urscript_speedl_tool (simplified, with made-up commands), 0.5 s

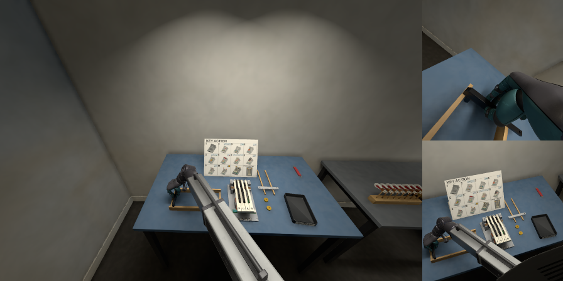R -234 804 563, 3 100 -2, -100 3 1, 10, tips 15 34 122, 24 59 122, 6 59 123, -8 28 68, -16 30 59. Base. Camera 872, 0 56 83, 100 0 0

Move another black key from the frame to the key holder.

speedl(in_tool([0.001, 0.000, 0.000, 0.00, 0.00, 0.00]), a=5)
rq_move(205)
set_thumb([0.000, -0.010, 0.001])
set_index([0.000, 0.011, 0.003])
set_middle([0.000, 0.009, 0.000])
set_ring([0.002, 0.002, 0.007])
set_little([-0.004, 0.002, 0.013])
set_base([0.000, 0.000, 0.000])
